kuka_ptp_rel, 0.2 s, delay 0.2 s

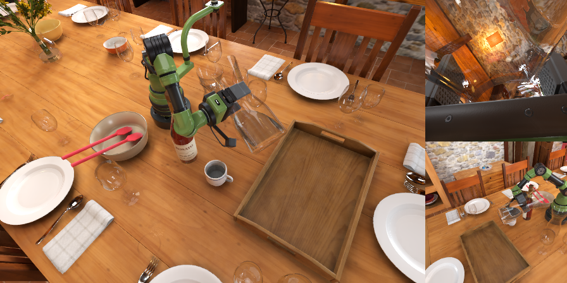R joints 34 48 93 -60 -120 12, 357 -29 1064, 35 94 -2, -37 12 -92, 84. Camera 608 -468 1519, -39 47 -79, 82 56 -8

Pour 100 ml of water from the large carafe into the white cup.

PTP_REL {A1 -3.85, A2 -1.31, A3 5.48, A4 -0.98, A5 1.87, A6 -5.26}
GRIP(73.9)
